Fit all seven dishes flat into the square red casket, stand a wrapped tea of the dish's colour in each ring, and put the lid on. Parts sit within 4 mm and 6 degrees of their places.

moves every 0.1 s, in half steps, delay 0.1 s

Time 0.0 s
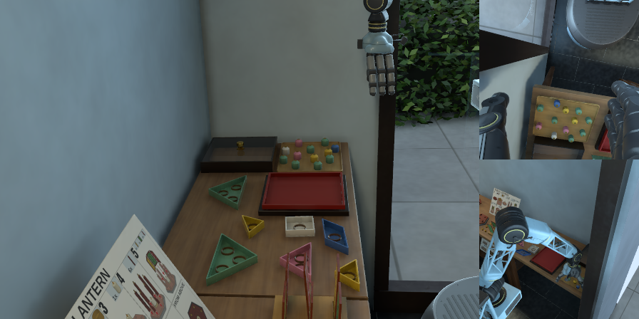C522 R610624721500600500499500400152t500408676i530590678m500590678r470590678e680471681

hold
Ri500503499r500503499
Ri500513494r500513494
Ri500520490r500520490
Ri500527483r500527483
Ri500521485r500521485
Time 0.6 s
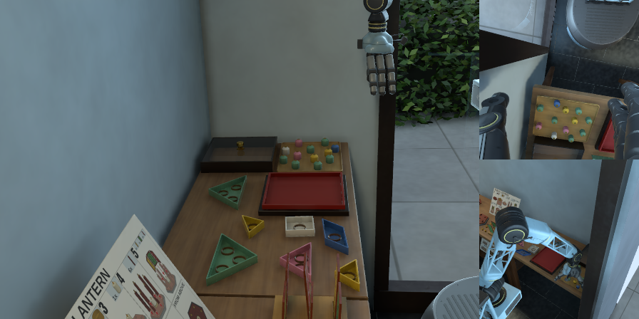C522 R610624721500600500499500400152t500408676i530606671m500590678r470606671e680471681

Ri500513490r500513490
Ri500507494r500507494
hold
hold
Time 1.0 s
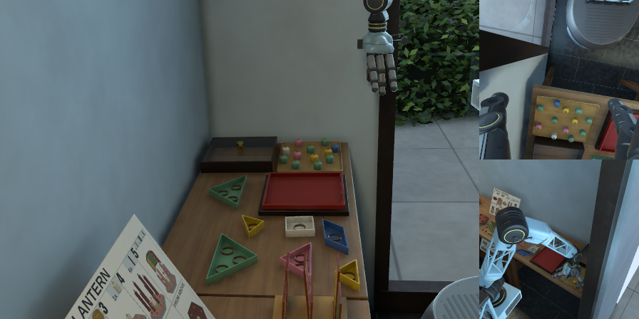C522 R610624721500600500499500400152t500407676i530624658m500590678r470624658e680471681

R496492491500502500500t500504500m500497500
R489480476500504500500t500507500m500493500
R476474449500508500500t500510500m500490500
R462478418500512500500t500510499m500490499
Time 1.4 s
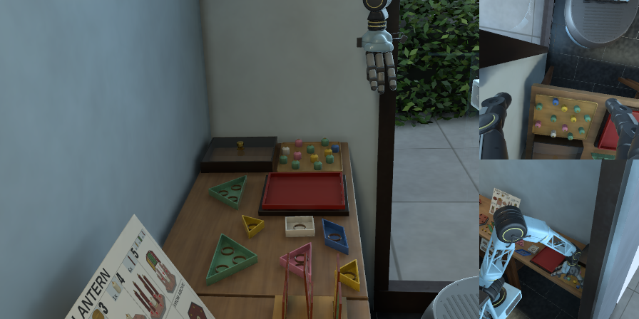C522 R608620716500600500496500400144t500415676i530625657m500582679r470625657e679469677

R451488395500516500500t500509499m500490499
R443496383500518500500t500508500m500490500
R442500377497518499500t500507500m500490500
R440500376497518499500t500507500m500490500
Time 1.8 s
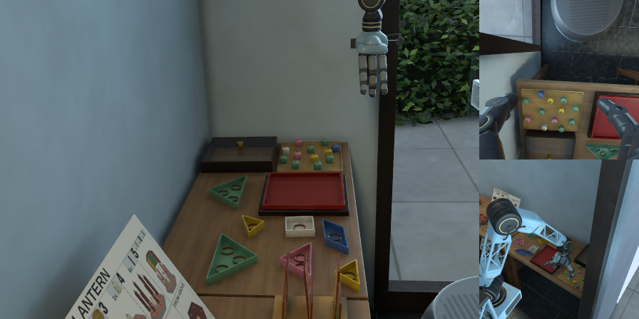C522 R598619696500600501485501401124t500424676i530625657m500571678r470625657e675467669

R441500375498518501500t500507500m500495500
R441500373498518501500t500507500m500495500
R441500375498518501500t500508500m500495500
R440500376498518501500t500499500m500498500e457508485
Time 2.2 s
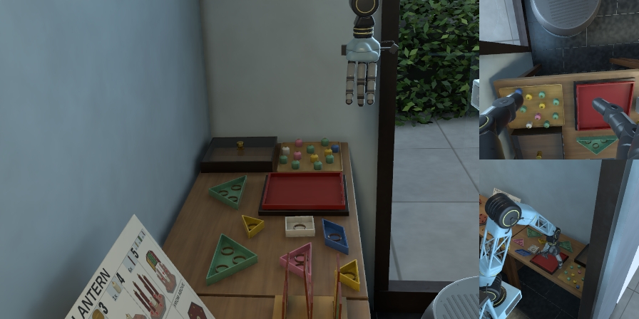C522 R585619667500600501470501405106t500433676i530625657m500562678r470625657e665467661

R441500378498518501500t500504500i500497503m500488500r500497503
R442500377498518501500t500499499i500500501m500499500r500500501
R444500380498518501500t500503499
R445500387498518501500t500502500m500501500
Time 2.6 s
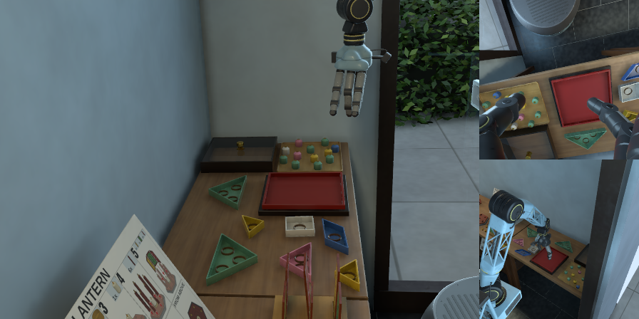C522 R575619644501600501459501409099t500434676i530624657m500557678r470624657e658469658

R458500409498514501500t500504500i500501499m500502500r500501499
R472500440498508501500
R486498469498504501500
R495500489
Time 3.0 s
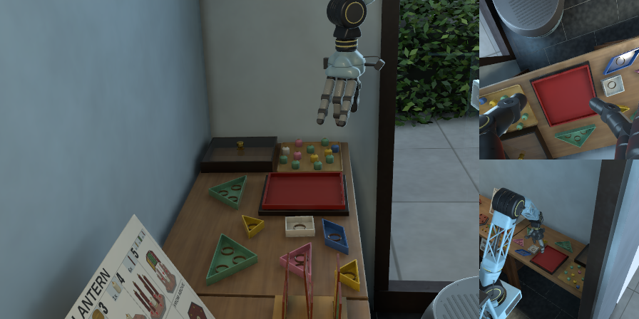C522 R567619628501600501451501413099t500437676i530623658m500559678r470623658e648471653

hold
hold
hold
B505500500
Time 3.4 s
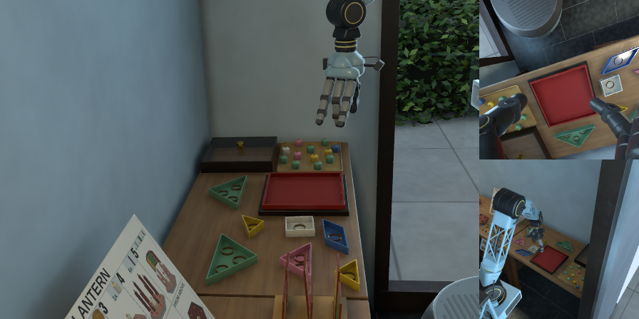C522 R567619627500600500451500413099t500438676i530623658m500559678r470623658e648472653

B518500500
B534500500
R494502501500500500500 B544500500
B543500500
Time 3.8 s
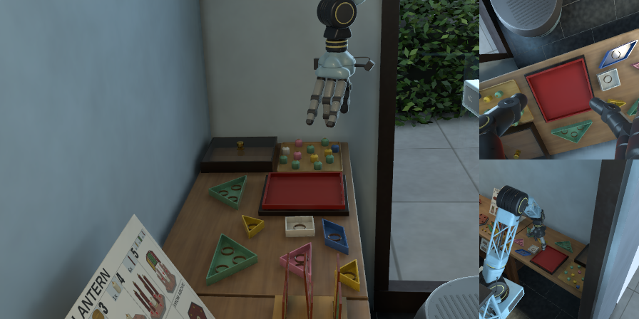C522 R557619627500600500451500413099t500438676i530623658m500559678r470623658e641472653

B533500500
B517500500
hold
hold
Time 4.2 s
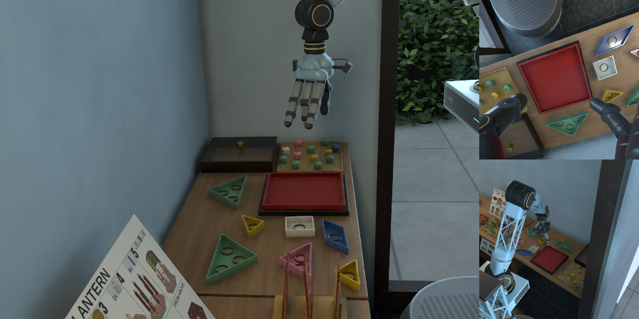C522 R546619627500600500451500413099t500438676i530623658m500559678r470623658e627472653

hold
hold
hold
hold
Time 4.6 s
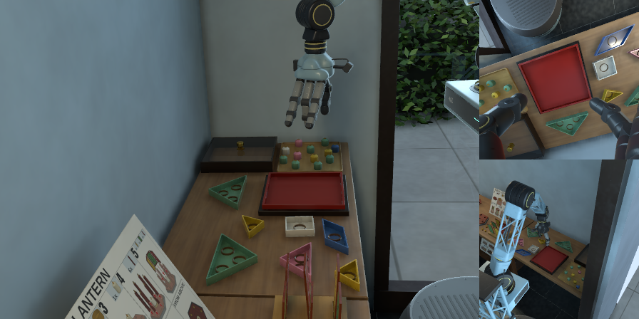C522 R546619627500600500451500413099t500438676i530623658m500559678r470623658e628472653

R498500492500494500500t500503500m500497500
R495500480500488500500t500506500m500493500
R492500460498476501500t500509500m500490500
R488500442498466501500t500510500m500489500
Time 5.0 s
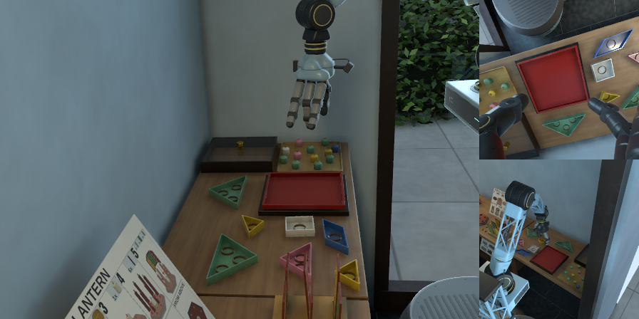C522 R545619623500600500459500409088t500442676i530623658m500553678r470623658e626472653

R487502429498458501500t500508500m500489500
R484506424498454501500t500507500m500489500
R485516421498450501500t500508500m500489500
R483524422496450502500t500509500m500488500
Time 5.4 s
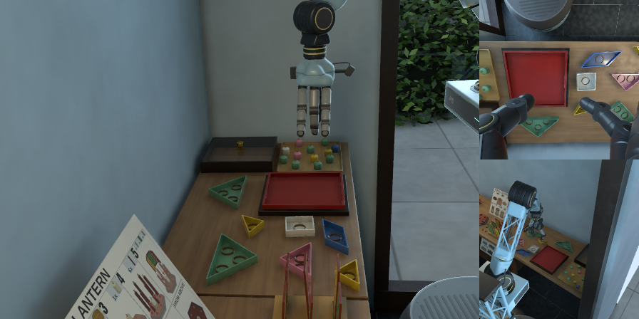C522 R543620610500600499485499401068t500450676i530623658m500542678r470623658e621474652

R484534419496452500500t500511500m500488500
R485542421496452500500t500512500m500488500
R485546421497452499500t500512500m500489500
R485546421498452501500t500512500m500489500
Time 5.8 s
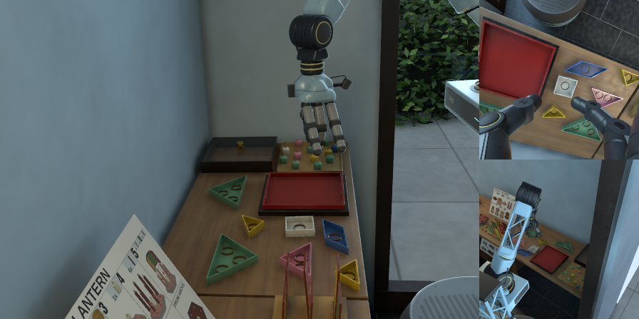C522 R540627593501600497521497402042t500462676i530623658m500527678r470623658e609481651

R482546420496452502500t500512500m500495500
R485546421496452500500t500512500m500496500
R483546422496452500500t500505498i500500499m500491497r500500499e431560484
R485546421497452499500t500501500i500501499m500498500r500501499e433562479
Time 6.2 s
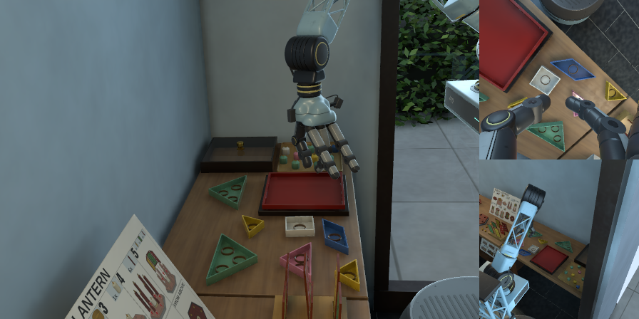C522 R537637577503600496553495415020t500476676i530623658m500519678r470623658e594492648

R485546421497452499500t500502500i500502498r500502498e434564473
R484546419497452499500t500504499i500503497m500496498r500503497e438566467
R484546419498452501500t500511497i500499501m500485494r500499501e441566464
R485546421498452501500t500501501i500504497m500502501r500504497e446568459
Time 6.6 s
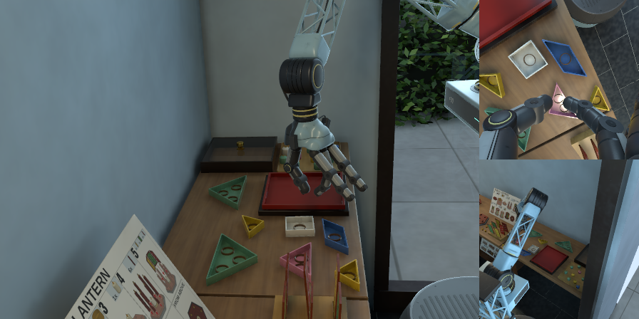C522 R533646560506600496579493438012t500479675i530621661m500514676r470621661e580506642

R485546421497452499500
R483546422497454499500
R485544425497456499500m500504501r500503497
R487546435498460501500
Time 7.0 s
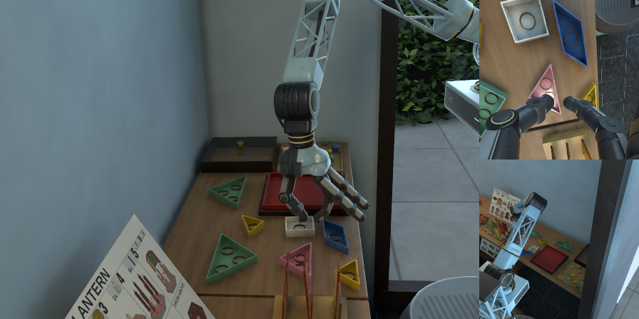C522 R530656544509600498594491468014t500480676i530623659m500517678r470623659e569521633

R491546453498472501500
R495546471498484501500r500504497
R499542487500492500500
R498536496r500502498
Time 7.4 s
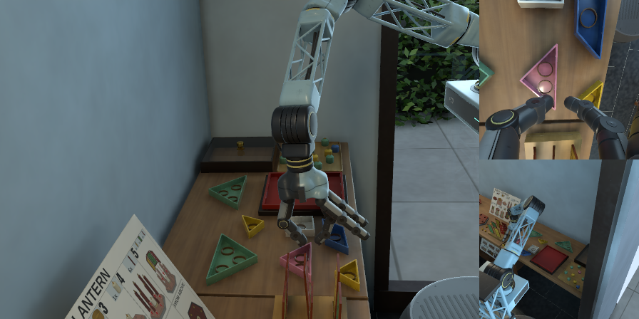C522 R529665535510600499599490486016t500479676i530623659m500518678r470624658e563532625

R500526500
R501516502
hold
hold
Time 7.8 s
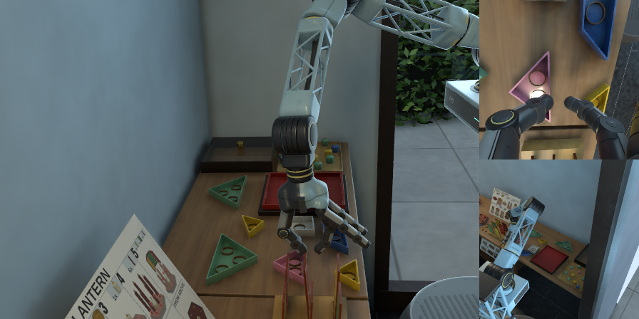C522 R529670535510600499599490487016t500479676i530623659m500518678r470625657e562536623

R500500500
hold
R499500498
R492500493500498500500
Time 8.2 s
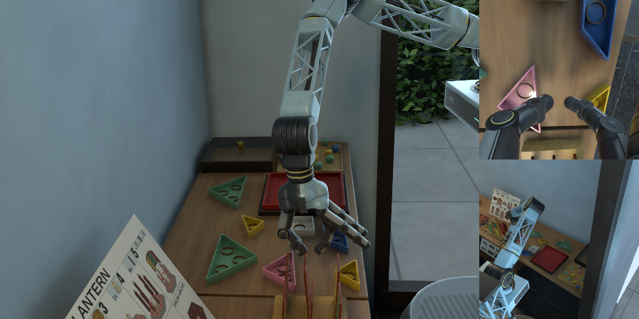C522 R529670535510600499599490487016t500479676i530623659m500518678r470625657e562536623

R481500483500496500500
R462500467501492502500
R451500457501490502500
R455500461501492502500
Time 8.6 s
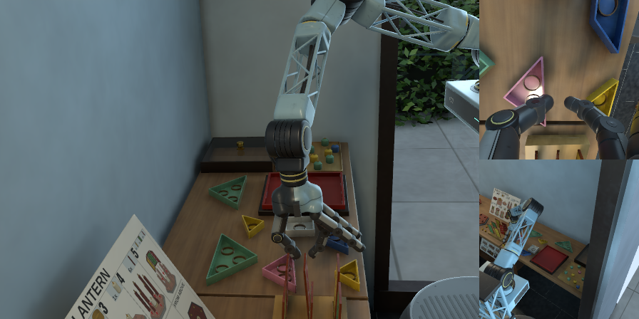C522 R523670530509600500599491491016t500479676i530623659m500518678r470625657e561539620

R470502474500494500500
R485500487
hold
hold
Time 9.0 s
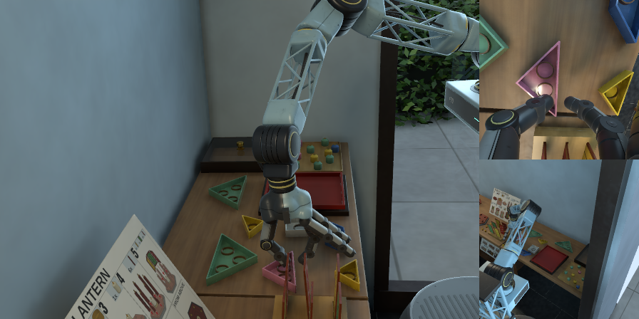C522 R518671525510600500599490495016t500479676i530623659m500518678r470625657e559545615

hold
hold
hold
R501504502
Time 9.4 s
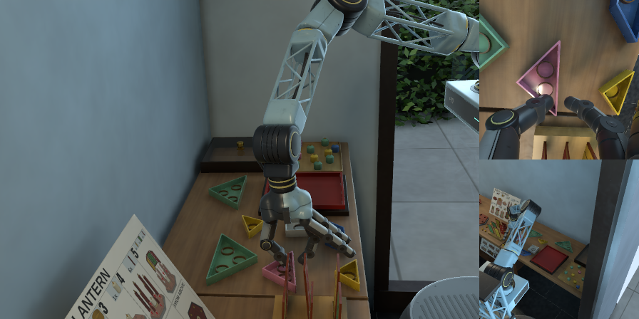C522 R518670525509600500599491494016t500479676i530623659m500518678r470625657e559545615

R501508502
R501518502499500503500e495512504
R500526500
R501532502
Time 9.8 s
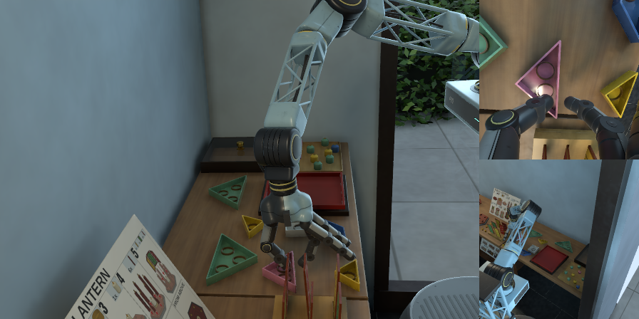C522 R518673526508600500600492494016t500479676i530623659m500518678r470625657e559546615

R500530500t500503500m500498500
R500522500t500506500m500495500
R500512500m500495500
R501504502t500506500m500495500
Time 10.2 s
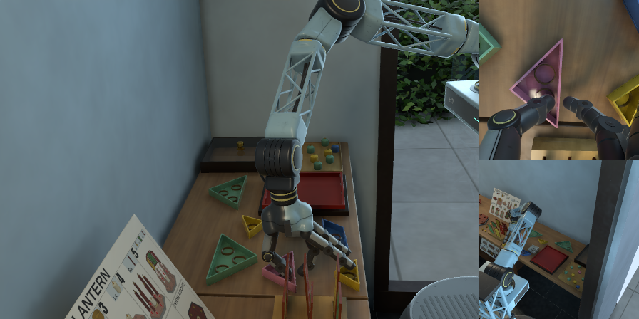C522 R518679526508600500600492495008t500483676i530623659m500514678r470625657e558550614

R501502502t500506500m500495500
Rt500506500m500495500
R500500500t500501500m500498500
Rt500507496i500500499m500488494r500497503
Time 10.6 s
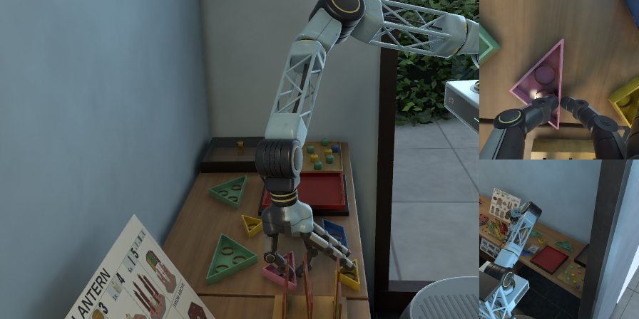C522 R518679526508600500600492494000t500488677i530623659m500511679r470625657e558550614

Rt500515492i500496503m500477488r500493506
Rt500520489i500493506m500470482r500493506
Ri500493505m500471484r500492506
Ri500495504m500471484r500492506
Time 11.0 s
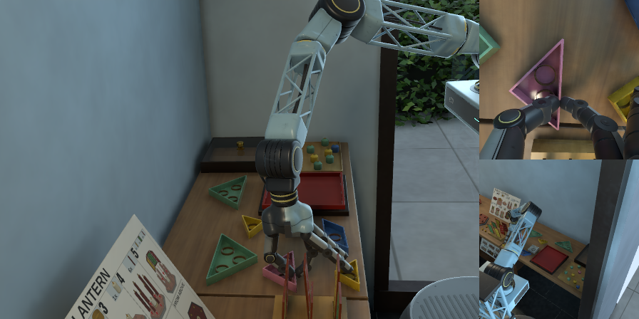C522 R518679526508600500600492494000t500489675i530615665m500509677r470618662e558550614

Ri500495503r500492506
R500496500i500494504r500492505
R500486500r500492505
R500470500500502500500i500494503r500492505
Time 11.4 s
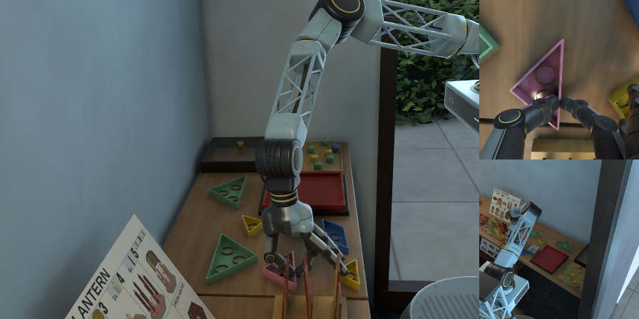C522 R518678526508600500600492495000t500489675i530607670m500509677r470607670e558549614

R503450505500504500500r500492504
R504438514500508500500i500496502
R510448535500518500500i500494503r500496502
R514468558501532497500i500494503r500495502
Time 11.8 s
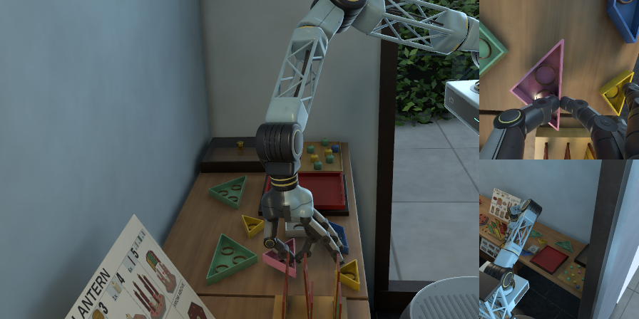C522 R519668529508600499599492488000t500489675i530601673m500509677r470599674e560540618

R521486583501546497500
R524494599500556500500i500496501e521442572
R530498607500560500500e526440574
R530498612499560498500
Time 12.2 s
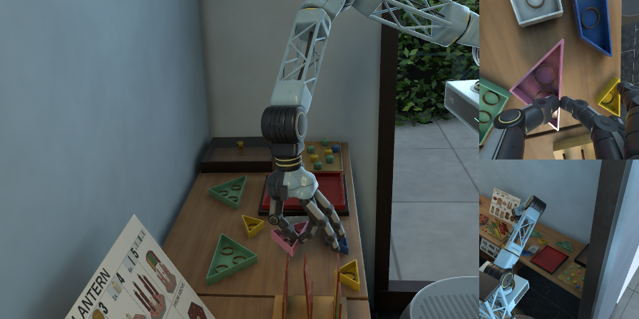C522 R523666545507600497590492457000t500489675i530595676m500509677r470595676e563531628

R529498610501560497500
R529498610501560497500
R529498608501560497500
R529500608501560497500
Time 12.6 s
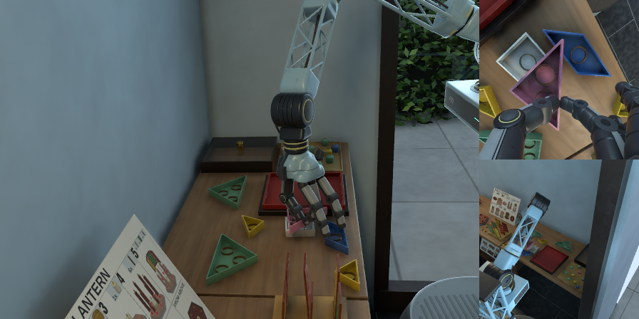C522 R529666567505600493564492423000t500489675i530595676m500509677r470595676e571519640

R529498608502560499500
R531498609502562499500
R529498610502562499500
R529498608502560499500
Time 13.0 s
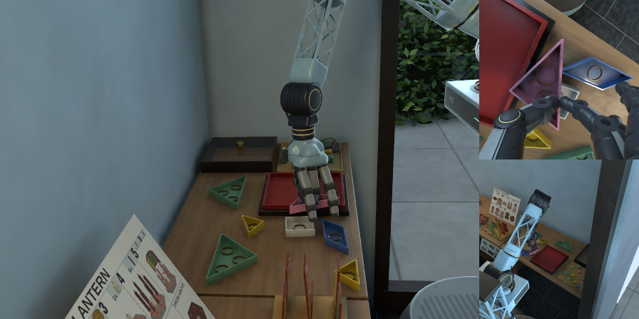C522 R535666592502600492519492402000t500489675i530595676m500509677r470595676e582505649

R529498608502560499500
R529498608500560500500
R529500610499560498500
R529500608501560497500
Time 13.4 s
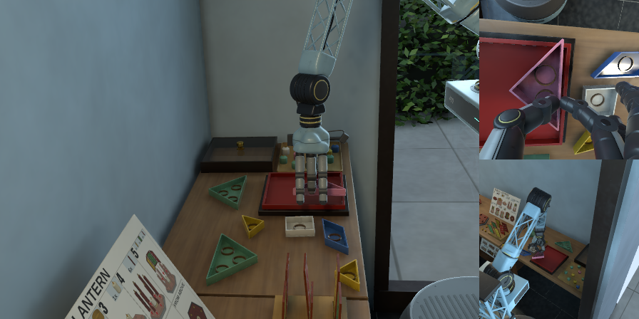C522 R540666612498600491481491402000t500489675i530595676m500509677r470595676e588499653

R529500608502560499500
R529498605502560499500
R529498605502558499500
R527500600502556499500
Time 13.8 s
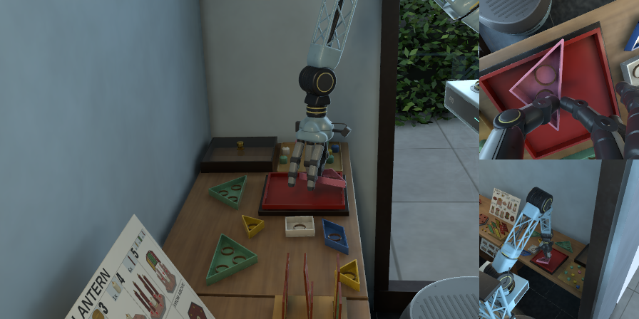C522 R546666634495600493442491419000t500489675i530595676m500509677r470595676e595494659

R522504580502544499500
R516504557502532499500
R508510532502518499500
R503512512
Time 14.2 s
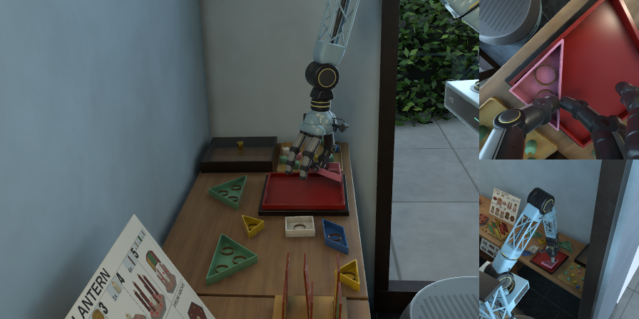C522 R549667649494600494421492440000t500489675i530595676m500509677r470595676e599492663

R501510502
R500502500500500500500
hold
hold
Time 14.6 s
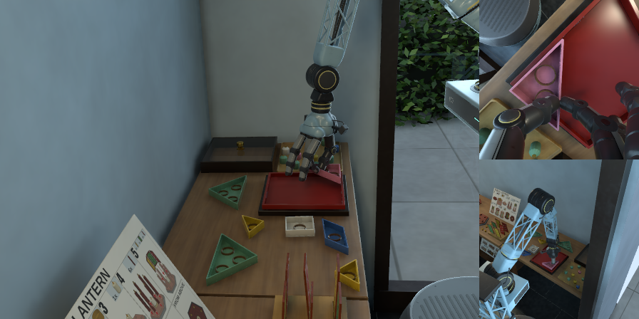C522 R550669650494600495420492441000t500489675i530595676m500509677r470595676e597493663

R499500498
R499502498
R499506498499500498500
R497508499496500497500
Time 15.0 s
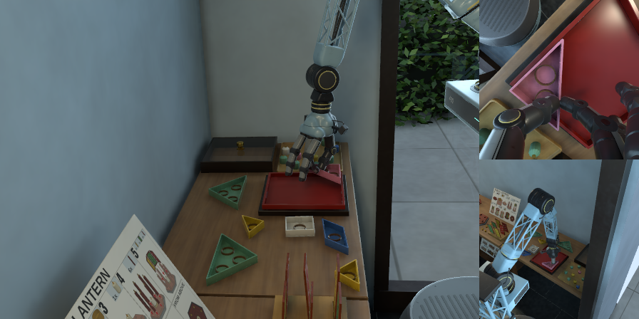C522 R550669650494600495420492441000t500489675i530595676m500509677r470595676e597493663

R497508499
R498508501
R499510498
R500512500
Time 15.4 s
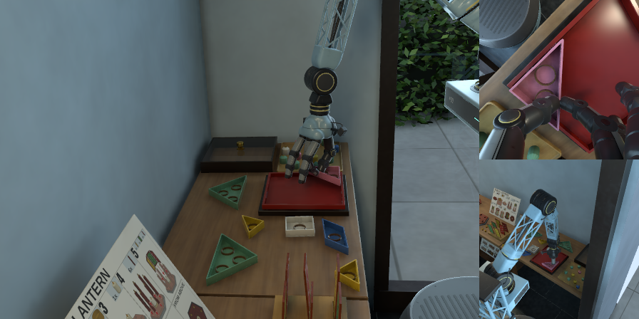C522 R549671650495600493420492441000t500489675i530595676m500509677r470595676e596495665

R501510502
R504508503
R505508502
R505510502
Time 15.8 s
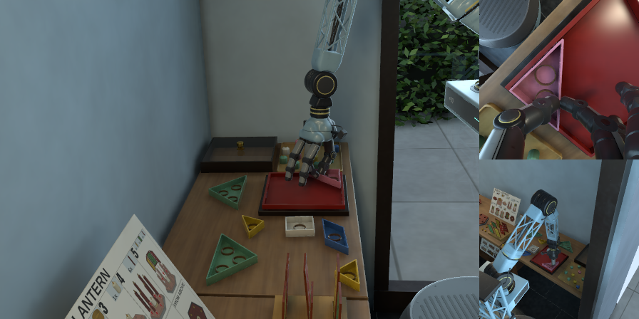C522 R550673650495600493420492441000t500489675i530595676m500509677r470595676e594497665

R503508501
hold
hold
hold
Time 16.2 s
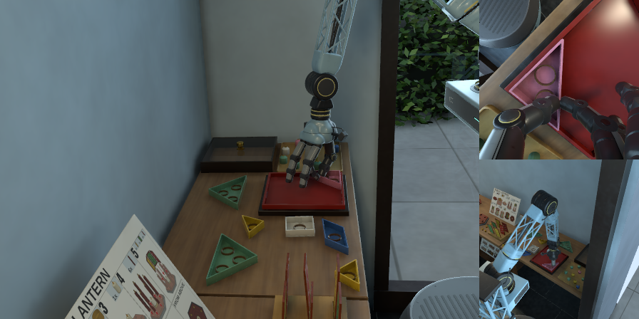C522 R550674650495600493420492441000t500490675i530595676m500509677r470595676e593497665

Rt500510495m500483492
Rt500501500m500498500
R501498502t500499500m500501500
hold
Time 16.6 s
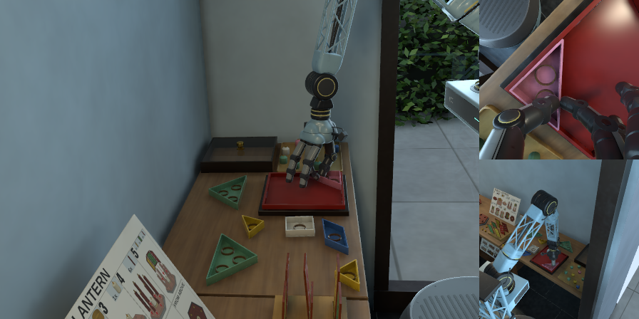C522 R550674650495600493420492441000t500488675i530595676m500511678r470595676e593497665

R500498500t500499499m500500499
R500498500m500500499
R500488500t500495500i500502499m500503500r500502499
R500478500t500492500i500514493m500507500r500515492
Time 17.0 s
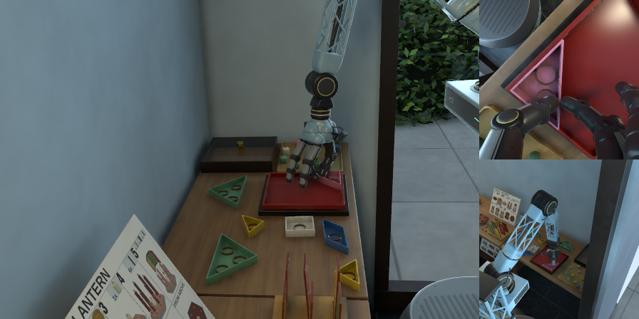C522 R550674650495600493420492441002t500487675i530595676m500513678r470595676e593497665

R501468493t500493501i500517491r500517491
R498468481500498500500i500520488m500504500r500516490
R495478456i500517488m500501500r500515489
R495492427i500512491r500513490
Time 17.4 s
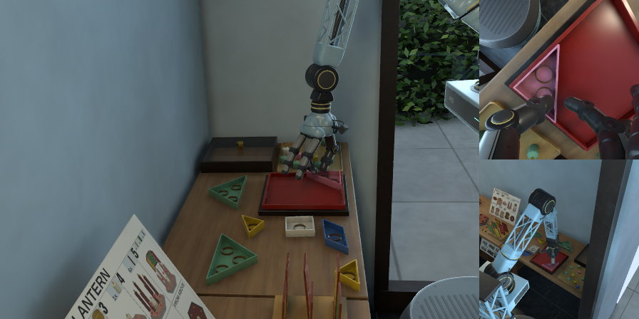C522 R550668648495600493420492440015t500480676i530615665m500519678r470613666e597493664

R493498400502498499500
R491500383i500503497
R492500374502496499500r500502498
R492500374
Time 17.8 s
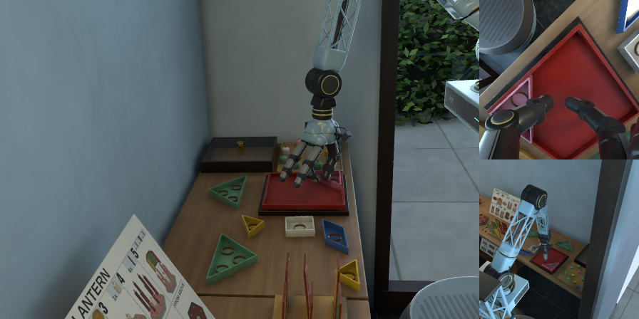C522 R548668624495600494421493439016t500480676i530624658m500519678r470624658e593492645

R490500374500496500500e487506411
R489500373e491508414
R491500372501498502500e494508412
R491498372501496502500e496510411
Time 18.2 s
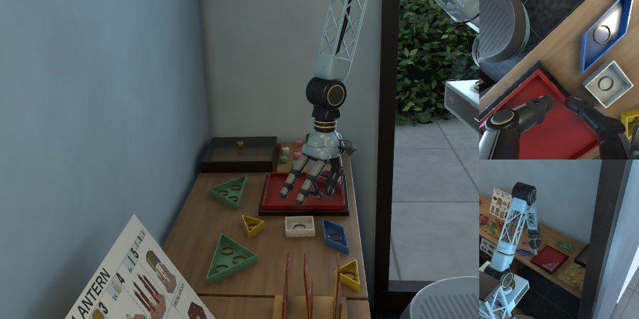C522 R547668601496600495422493438016t500480676i530624657m500519678r470624657e592493630

R492500374e497512413
R491502376500498500500e499516417
R491504383501498502500e499520423
R493506395501496502500e499520432
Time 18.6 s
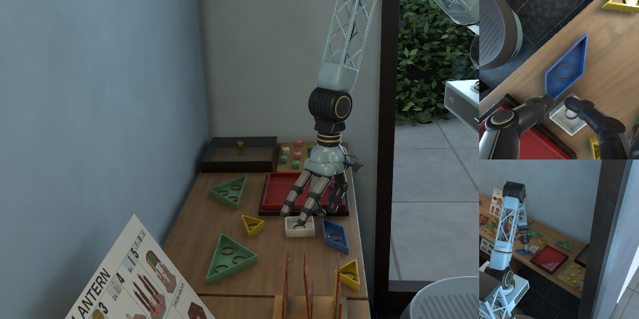C522 R545668575495600495423494436016t500480676i530624657m500519678r470625657e591496612

R494510426e496520449
R497512455
R497508479
hold
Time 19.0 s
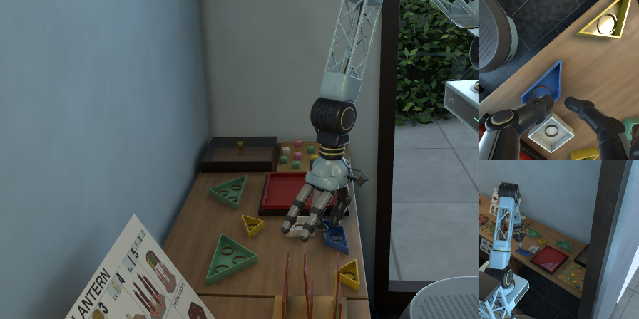C522 R544670560495600496424493435016t500480676i530624657m500519678r470625657e590500600

hold
hold
hold
R500504500
